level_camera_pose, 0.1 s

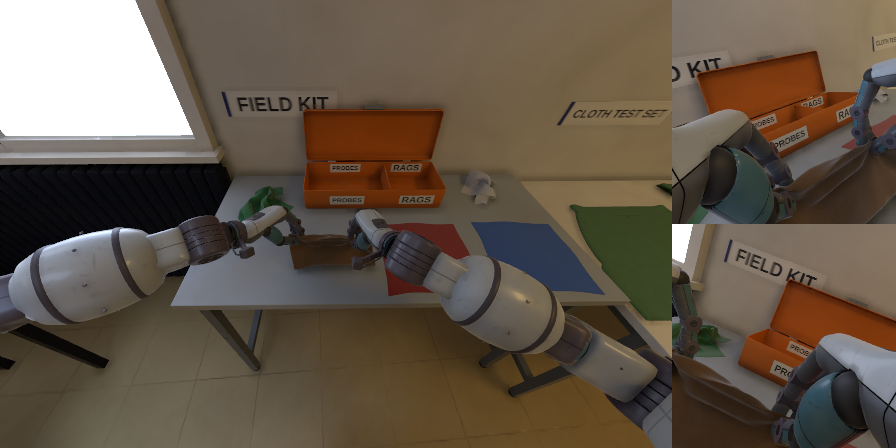R 54 522 458, -27 90 34, -10 -38 92, 0, tips 22 51 152, 30 69 154, 6 66 153. L -115 521 462, 47 86 18, -31 35 -88, 0, tips 22 -53 152, 31 -71 155, 6 -67 153. Base. Head 0 45. Camera 1448, 0 71 71, 100 0 0
R514630364473590534490462592000t500500500i500500500m500500500 L471630365547586518469535412000t500500500i500500500m500500500 B500500500 E500500

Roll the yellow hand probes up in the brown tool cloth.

R514631365473586544491452587000t501509497i499492497m500498499 L471630367548583528469546417000t501491497i499511496m500501500
